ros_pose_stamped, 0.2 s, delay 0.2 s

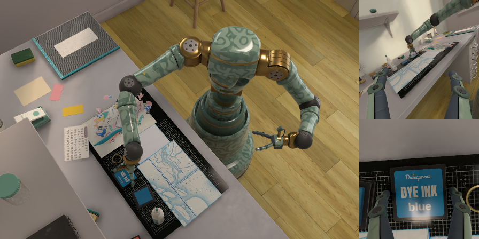R 521 -339 17, 25 -22 -94, -66 -75 0, 83, tips 0 -49 96, 0 49 97. L 337 135 159, 16 -98 -7, -90 -12 -41, 83, tips 0 50 96, 0 -49 97. Camera 963 -39 1364, -48 -9 -87, -19 98 0
right_pose: {position: {x: 0.5211, y: -0.3390, z: 0.0171}, orientation: {x: 0.921, y: -0.350, z: 0.161, w: 0.061}}
right_gripper: {position: 0.0832}
right_thumb: {thumb_x: 0.0000, thumb_y: -0.0494, thumb_z: 0.0965}
right_index: {index_x: 0.0000, index_y: 0.0488, index_z: 0.0969}
left_pose: {position: {x: 0.3374, y: 0.1354, z: 0.1591}, orientation: {x: 0.445, y: -0.581, z: 0.602, w: 0.320}}
left_gripper: {position: 0.0832}
left_thumb: {thumb_x: 0.0000, thumb_y: 0.0497, thumb_z: 0.0964}
left_index: {index_x: 0.0000, index_y: -0.0494, index_z: 0.0967}

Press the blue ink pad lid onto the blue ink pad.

right_pose: {position: {x: 0.5212, y: -0.3390, z: 0.0175}, orientation: {x: 0.921, y: -0.350, z: 0.162, w: 0.061}}
right_gripper: {position: 0.0580}
right_thumb: {thumb_x: 0.0000, thumb_y: -0.0310, thumb_z: 0.0981}
right_index: {index_x: 0.0000, index_y: 0.0233, index_z: 0.0975}
left_pose: {position: {x: 0.3376, y: 0.1354, z: 0.1590}, orientation: {x: 0.445, y: -0.581, z: 0.602, w: 0.320}}
